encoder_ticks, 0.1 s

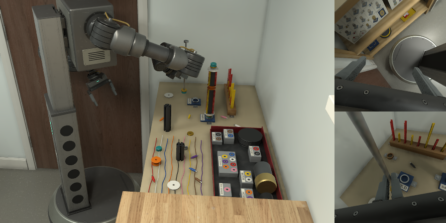R joints 67 17 -98 110 -55 -77 -33, 539 -38 930, 77 17 -61, 20 -98 -1, 7. L joints -29 28 -68 136 55 -60 107, 134 105 807, 30 -34 -89, -95 -18 -25, 110. Torso joints 821. Base. Camera -273 -1612 1814, 35 77 -53, 91 -41 1
2805,2238,932,3303,1424,1177,1675,7,1721,2372,1277,3594,2672,1368,3261,110,821,0,0,2048

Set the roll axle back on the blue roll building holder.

2857,2230,823,3294,1544,1203,1653,0,1718,2368,1279,3596,2677,1367,3251,110,820,0,0,2048
